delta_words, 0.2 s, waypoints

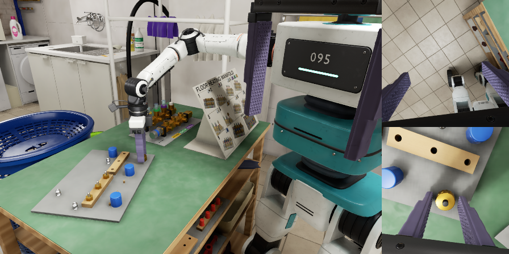R -177 498 862, 0 100 0, -3 0 100, 45. L 125 121 288, 0 100 0, -55 0 83, 128. Base. Camera 1328, 0 41 91, 100 -1 0

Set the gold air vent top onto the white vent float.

R down 6 tipaway 0 L right 0 B500500500
